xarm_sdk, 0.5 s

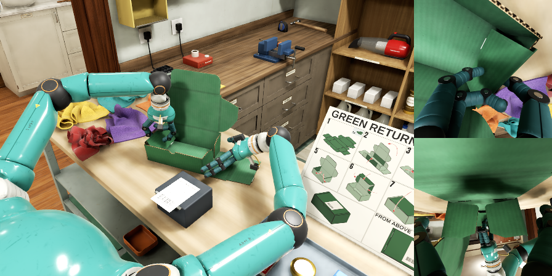R 645 -47 896, -7 85 -53, -100 -9 -1, 126, tips 0 -98 129, 12 97 132, -12 98 132. L 627 159 917, 16 18 -97, -52 85 7, 9, tips 0 34 140, 12 -6 143, -12 22 97. Base. Camera -128 -489 1555, 71 44 -55, 51 -86 -2
right.set_servo_cartesian([645.0, -47.3, 896.5, -179.3, 58.2, -84.1])
right.set_gripper_position(850)
right.move_thumb(0.0, -98.2, 129.0)
right.move_index(11.5, 97.3, 132.1)
right.move_middle(-11.5, 97.6, 131.9)
left.set_servo_cartesian([627.2, 159.3, 917.1, 176.0, 13.3, -149.3])
left.set_gripper_position(62)
left.move_thumb(0.0, 34.2, 140.5)
left.move_index(11.5, -6.0, 143.5)
left.move_middle(-11.5, 21.8, 96.9)
base.move(0.0, 0.0, 0.0)

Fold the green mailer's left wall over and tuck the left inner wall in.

right.set_servo_cartesian([646.7, -16.3, 893.4, -179.3, 58.2, -82.1])
right.move_thumb(0.0, -98.1, 129.1)
right.move_index(11.5, 97.6, 131.9)
right.move_middle(-11.5, 97.9, 131.7)
left.set_servo_cartesian([627.8, 159.0, 914.2, 175.8, 13.3, -149.3])
left.set_gripper_position(0)
left.move_thumb(0.0, 27.3, 139.0)
left.move_index(10.5, -3.6, 142.9)
left.move_middle(-11.5, 21.8, 96.8)
